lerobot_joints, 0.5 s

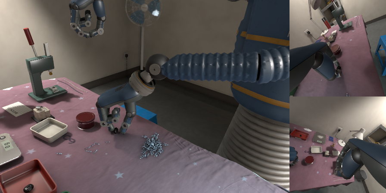R joints 163 27 -34 115 15 0 -34, 553 -680 321, 0 0 -100, 90 -43 0, 0, tips 29 62 175, 34 84 178, 11 70 109, -19 67 97. L joints 64 -22 95 43 56 44 -170, 637 -420 27, 2 -3 -100, -51 86 -3, 9, tips 26 -50 198, 29 -98 200, 11 -71 103, -19 -68 93. Torso joints 254. Camera 1108 131 530, -67 -59 -45, -67 74 3
{"right_j1.pos": 163.4, "right_j2.pos": 26.6, "right_j3.pos": -33.8, "right_j4.pos": 115.2, "right_j5.pos": 15.5, "right_j6.pos": 0.5, "right_j7.pos": -34.4, "right_grip.pos": 0, "right_thumb_x.pos": 29.1, "right_thumb_y.pos": 62.2, "right_thumb_z.pos": 175.4, "right_index_x.pos": 33.7, "right_index_y.pos": 84.5, "right_index_z.pos": 178.3, "right_middle_x.pos": 10.9, "right_middle_y.pos": 70.3, "right_middle_z.pos": 109.3, "right_ring_x.pos": -18.7, "right_ring_y.pos": 66.7, "right_ring_z.pos": 97.2, "left_j1.pos": 64.2, "left_j2.pos": -22.0, "left_j3.pos": 94.8, "left_j4.pos": 43.4, "left_j5.pos": 56.4, "left_j6.pos": 43.5, "left_j7.pos": -169.9, "left_grip.pos": 6, "left_thumb_x.pos": 26.2, "left_thumb_y.pos": -50.2, "left_thumb_z.pos": 197.7, "left_index_x.pos": 29.0, "left_index_y.pos": -97.8, "left_index_z.pos": 200.1, "left_middle_x.pos": 11.1, "left_middle_y.pos": -71.5, "left_middle_z.pos": 103.1, "left_ring_x.pos": -18.6, "left_ring_y.pos": -67.9, "left_ring_z.pos": 92.8, "t1.pos": 254.2}

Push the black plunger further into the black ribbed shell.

{"right_j1.pos": 163.4, "right_j2.pos": 26.6, "right_j3.pos": -33.8, "right_j4.pos": 115.3, "right_j5.pos": 15.4, "right_j6.pos": 0.5, "right_j7.pos": -34.4, "right_grip.pos": 0, "right_thumb_x.pos": 30.1, "right_thumb_y.pos": 63.1, "right_thumb_z.pos": 174.7, "right_index_x.pos": 33.9, "right_index_y.pos": 83.1, "right_index_z.pos": 177.4, "right_middle_x.pos": 10.8, "right_middle_y.pos": 70.4, "right_middle_z.pos": 108.7, "right_ring_x.pos": -18.8, "right_ring_y.pos": 66.6, "right_ring_z.pos": 96.6, "left_j1.pos": 65.5, "left_j2.pos": -21.6, "left_j3.pos": 94.3, "left_j4.pos": 44.9, "left_j5.pos": 57.2, "left_j6.pos": 44.4, "left_j7.pos": -168.6, "left_grip.pos": 8, "left_thumb_x.pos": 26.5, "left_thumb_y.pos": -47.7, "left_thumb_z.pos": 197.7, "left_index_x.pos": 28.0, "left_index_y.pos": -101.8, "left_index_z.pos": 200.1, "left_middle_x.pos": 10.2, "left_middle_y.pos": -69.8, "left_middle_z.pos": 119.8, "left_ring_x.pos": -18.6, "left_ring_y.pos": -64.9, "left_ring_z.pos": 105.8, "t1.pos": 254.4}
